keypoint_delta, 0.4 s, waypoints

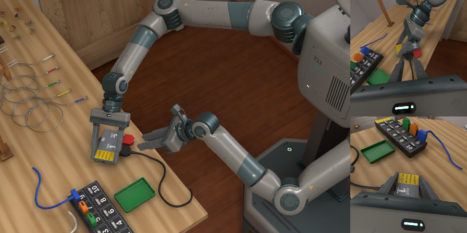R -251 1594 1046, -16 70 -70, -97 1 22, 70. L -112 1526 1064, -77 61 19, 32 11 94, 34. Camera 1614, 0 79 61, 100 1 0

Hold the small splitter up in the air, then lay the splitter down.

R501501500510500498490499502 L502512499494496497505507493
